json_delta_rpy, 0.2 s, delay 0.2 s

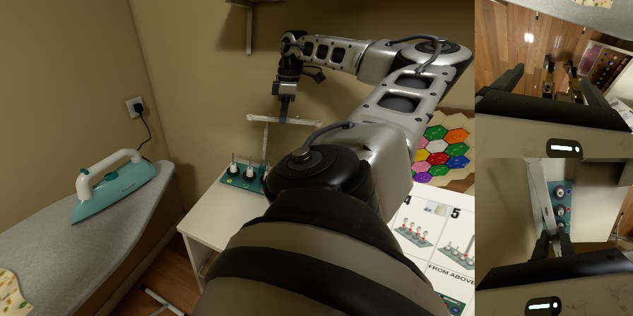R 168 -652 299, -1 0 -100, -19 98 0, 21. L 341 148 309, 0 0 -100, 0 -100 0, 110. Base. Head -66 35. Camera 77 -80 535, 33 -74 -58, -91 -41 0

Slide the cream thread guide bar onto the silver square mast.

{"right": {"grip": 0.00}, "left": {"position": {"x": 0.0, "y": -0.8, "z": 0.3}}, "base": {"forward": 5.7, "left": -0.1, "turn_left": 1.0}}
